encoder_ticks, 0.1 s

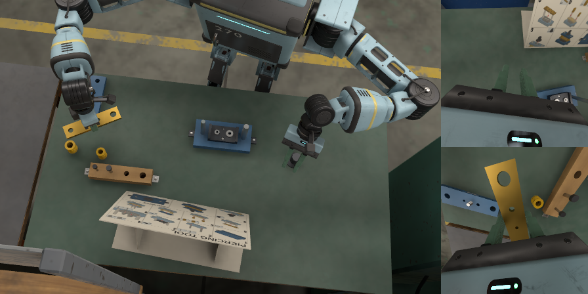R joints 101 56 -80 90 -95 94 -101, 524 -366 993, 0 -1 -100, 70 71 0, 44. L joints 105 70 -80 134 -116 78 61, 460 280 1066, 57 -6 -82, -9 -100 0, 25. Torso joints 467. Base. Camera 946 157 2349, -34 -7 -94, -35 94 5
3201,2682,1133,3073,972,3113,896,44,3245,2845,1141,3578,728,2934,2741,25,467,0,0,2048

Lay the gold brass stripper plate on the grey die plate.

3204,2665,1147,3176,986,3134,1059,34,3245,2846,1141,3579,728,2934,2742,25,467,0,0,2048
